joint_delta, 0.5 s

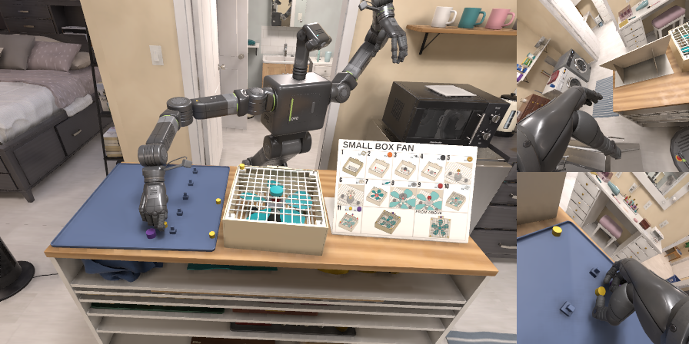R joints 80 90 -82 68 99 -49 -11, 429 -689 15, -1 0 -100, 97 -24 -1, 15, tips 17 26 106, 17 68 108, 6 44 74, -10 40 66, -22 39 60. L joints 17 136 47 104 133 -93 42, 261 238 442, 0 0 -100, -100 0 0, 96, tips 15 12 123, 21 -106 124, 4 -106 125, -13 -107 122, -28 -104 102. Torso joints 268. Base. Camera 1130 -682 640, -76 34 -55, 39 92 3

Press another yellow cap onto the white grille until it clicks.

R492500495502505513500495t500504500i500496500m500500500r500500499l500500500 B500500500
